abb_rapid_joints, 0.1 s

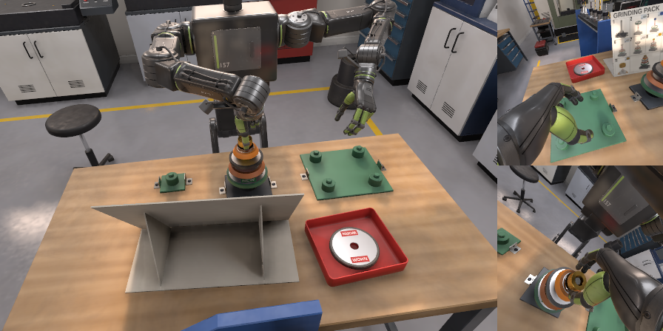R joints 97 3 -94 53 129 -114 -125, 455 -17 195, -2 2 -100, -100 -2 2, 46, tips 15 16 125, 24 77 126, 6 77 125, -10 40 66, -21 39 59. L joints 70 100 -76 133 80 -38 53, 379 301 156, 4 -47 -88, -100 -10 0, 62, tips 15 -8 124, 24 -85 125, 6 -85 126, -10 -40 66, -21 -40 59. Torso joints 463. Base. Camera 1176 -69 723, -75 6 -66, 12 99 -4
T_ROB_R: MoveAbsJ [97.1,3.3,-93.9,53.2,129.0,-114.2,-124.6], vmax, fine, tool0;
T_ROB_R: g_MoveTo 46.2;
T_ROB_R: Set_thumb [15.3,16.0,124.5];
T_ROB_R: Set_index [24.0,76.8,125.5];
T_ROB_R: Set_middle [6.5,77.4,124.9];
T_ROB_R: Set_ring [-9.6,40.1,65.7];
T_ROB_R: Set_little [-21.3,38.9,59.2];
T_ROB_L: MoveAbsJ [69.5,100.0,-76.1,132.6,80.5,-38.2,52.6], vmax, fine, tool0;
T_ROB_L: g_MoveTo 62.0;
T_ROB_L: Set_thumb [14.8,-8.1,124.4];
T_ROB_L: Set_index [23.7,-84.9,125.0];
T_ROB_L: Set_middle [6.1,-85.4,125.5];
T_ROB_L: Set_ring [-9.9,-40.2,66.2];
T_ROB_L: Set_little [-21.3,-39.5,59.3];
Set_torso [463.3];
Set_base [0.0,0.0,0.0];

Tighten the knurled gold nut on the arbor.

T_ROB_R: MoveAbsJ [102.7,-0.9,-105.7,51.5,133.7,-115.0,-139.1], vmax, fine, tool0;
T_ROB_R: g_MoveTo 27.2;
T_ROB_R: Set_thumb [15.8,26.7,123.0];
T_ROB_R: Set_index [23.5,69.8,125.0];
T_ROB_R: Set_middle [6.5,71.9,124.4];
T_ROB_R: Set_ring [-9.7,40.1,64.8];
T_ROB_R: Set_little [-21.1,38.9,59.3];
T_ROB_L: MoveAbsJ [69.5,99.9,-76.1,132.8,80.3,-38.3,52.9], vmax, fine, tool0;
T_ROB_L: g_MoveTo 61.6;
T_ROB_L: Set_thumb [14.6,-7.8,124.4];
T_ROB_L: Set_index [23.7,-84.8,125.0];
T_ROB_L: Set_middle [6.1,-86.0,125.5];
T_ROB_L: Set_ring [-9.3,-40.2,65.7];
T_ROB_L: Set_little [-21.1,-39.5,59.3];
Set_base [0.0,-0.1,0.0];
